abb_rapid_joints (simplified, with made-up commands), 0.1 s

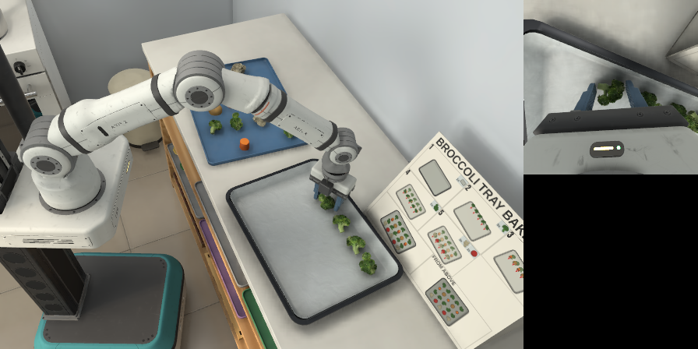R joints -2 56 71 1 53 -52, 731 24 23, 0 1 -100, 80 -60 0, 54. Torso joints 534. Base. Camera 514 -705 1030, 3 63 -78, 100 0 4
MoveAbsJ [-1.9,55.8,71.0,0.5,53.1,-51.7], v10, fine, tool0;
g_MoveTo 54.3;
Set_torso [533.7];
Set_base [0.0,0.0,0.0];

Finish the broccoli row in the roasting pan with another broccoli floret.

MoveAbsJ [-1.9,55.0,71.3,0.5,53.6,-51.7], v40, fine, tool0;
Set_base [-0.2,0.0,0.0];
